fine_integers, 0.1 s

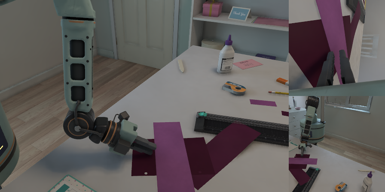R 581 190 17, 81 30 -50, 47 17 86, 12. Camera 728 -285 511, -30 80 -53, 94 34 -3
58129,19042,1672,13236,19051,10984,1156

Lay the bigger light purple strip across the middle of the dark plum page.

55216,17821,4776,13524,19463,10532,1155
